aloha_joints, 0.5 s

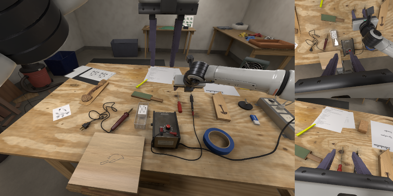R joints 95 31 -104 81 -125 58 69, 710 -196 89, 68 -7 -73, -10 -99 0, 65. L joints 121 -15 -88 27 -70 113 42, 503 -46 330, 0 1 -100, -8 -100 -1, 46. Torso joints 390. Base. Head 0 39. Camera 156 0 470, 78 0 -63, 0 -100 0
[2.110, -0.266, -1.543, 0.474, -1.217, 1.974, 0.735, 0.36, 1.651, 0.549, -1.807, 1.412, -2.174, 1.020, 1.212, 0.51, 0.390, 0.000, 0.000, 0.000, -0.001, 0.681]

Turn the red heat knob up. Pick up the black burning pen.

[2.110, -0.250, -1.539, 0.502, -1.214, 1.969, 0.748, 0.36, 1.651, 0.543, -1.807, 1.411, -2.176, 1.026, 1.217, 0.51, 0.390, 0.022, -0.001, -0.124, 0.000, 0.679]
